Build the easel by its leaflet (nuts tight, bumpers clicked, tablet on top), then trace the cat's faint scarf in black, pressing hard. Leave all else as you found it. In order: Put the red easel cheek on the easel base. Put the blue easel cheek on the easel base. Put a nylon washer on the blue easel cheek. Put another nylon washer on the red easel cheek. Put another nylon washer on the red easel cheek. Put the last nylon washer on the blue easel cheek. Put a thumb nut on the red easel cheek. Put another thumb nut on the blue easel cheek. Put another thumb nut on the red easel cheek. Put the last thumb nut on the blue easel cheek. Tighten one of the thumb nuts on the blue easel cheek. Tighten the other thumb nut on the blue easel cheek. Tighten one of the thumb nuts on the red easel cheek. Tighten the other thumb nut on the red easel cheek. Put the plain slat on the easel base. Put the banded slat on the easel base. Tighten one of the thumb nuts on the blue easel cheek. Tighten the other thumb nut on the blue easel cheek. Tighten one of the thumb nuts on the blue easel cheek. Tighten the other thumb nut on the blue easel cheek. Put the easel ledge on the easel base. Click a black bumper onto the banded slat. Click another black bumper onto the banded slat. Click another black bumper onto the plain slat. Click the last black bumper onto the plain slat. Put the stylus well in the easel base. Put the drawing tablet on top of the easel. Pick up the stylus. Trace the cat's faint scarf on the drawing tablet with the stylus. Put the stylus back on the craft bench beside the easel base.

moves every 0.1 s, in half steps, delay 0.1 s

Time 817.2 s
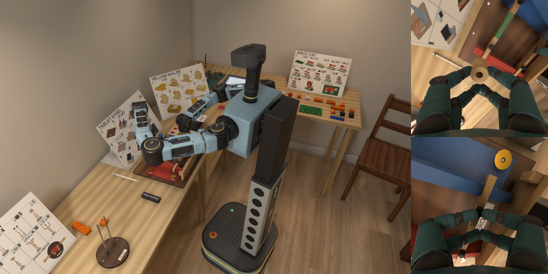C539 R477787564501600500600499499004t519491608i519511608m481505607r481494607e528722620 L427753543500600500599500517020t519518630i519482631m481497631r481506630e453702471

hold
hold
R504506500t500505497i500492495m500495496r500505496
R504500500t500502499i500497499m500498499r500502499
R504494500t500499500i500501500m500501500r500499500
R504490500t500497500i500503500m500503500r500497500
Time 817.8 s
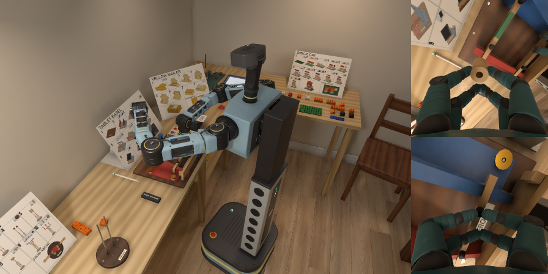C539 R477787564501600501600499499004t519491608i519511608m481506608r481494608e528722620 L427754543501600500599499517020t519518630i519482631m481497631r481506630e453702471

R504486500t500495500i500506500m500505500r500495500
R504484500t500495501i500505501m500508501r500492501
Rt500496501i500503501m500507501r500493501
Rm500505501r500495501
hold
